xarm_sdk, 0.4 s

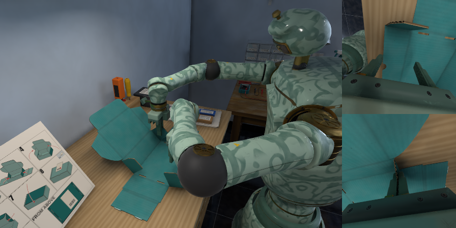R 589 16 51, -1 0 -100, -12 -99 0, 2. L 443 178 52, 0 0 -100, 98 -19 0, 80. Base. Camera 310 728 576, 26 -83 -49, -95 -30 -1
right.set_servo_cartesian([589.4, 16.2, 50.7, 180.0, 0.6, -6.8])
right.set_gripper_position(15)
left.set_servo_cartesian([442.6, 177.7, 51.7, 179.8, -0.3, 79.1])
left.set_gripper_position(620)
base.move(0.0, 0.0, 0.0)

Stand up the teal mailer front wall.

right.set_servo_cartesian([587.8, 16.8, 46.1, 180.0, -1.7, -6.8])
right.set_gripper_position(0)
left.set_servo_cartesian([434.6, 174.8, 24.4, 180.1, -0.1, 83.2])
base.move(-0.1, 0.0, 0.0)
